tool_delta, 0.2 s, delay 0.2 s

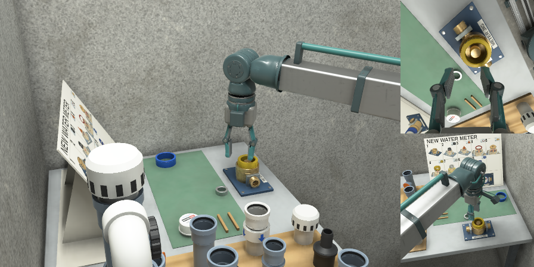R 94 499 972, 0 100 1, 95 0 -31, 45. Camera 594, -1 42 91, 100 1 0

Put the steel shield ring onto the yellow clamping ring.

R479486504501500394500
